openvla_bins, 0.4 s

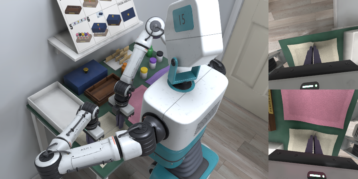R -72 178 1488, -8 71 70, 72 53 -45, 5. L -201 267 1385, -8 70 71, -72 -53 45, 4. Base. Camera 1194, 8 -71 -70

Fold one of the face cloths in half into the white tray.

128 128 128 128 128 128 8 128 128 128 128 128 128 0 128 128 128
